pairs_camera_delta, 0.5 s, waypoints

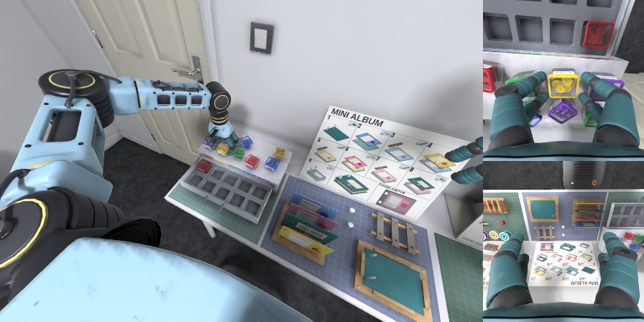R 334 27 190, 0 62 79, -89 -36 28, 112, tips 19 -66 131, 19 66 131, -19 66 131, -19 -66 131. L -73 -57 679, 0 61 79, -91 -32 25, 49, tips 19 33 130, 19 -32 131, -19 -33 131, -19 33 131. Base. Head 27 52. Camera 1398, 0 -61 -79

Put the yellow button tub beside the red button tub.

R: position x=+0 y=+0 z=+0 rotation rx=+0.1 ry=+0.0 rz=+0.0 index index_x=+0 index_y=+0 index_z=+0 middle middle_x=+0 middle_y=+0 middle_z=+0 ring ring_x=+0 ring_y=+0 ring_z=+0 | L: position x=+0 y=+0 z=+0 rotation rx=-0.3 ry=-0.2 rz=-0.4 grip=-22 thumb thumb_x=+0 thumb_y=-7 thumb_z=+0 index index_x=+0 index_y=+10 index_z=-1 middle middle_x=+0 middle_y=+10 middle_z=-1 ring ring_x=+0 ring_y=-10 ring_z=-1 | base forward=+0 left=+0 turn_left=+0.0 | head pan=+0.0 tilt=-0.7
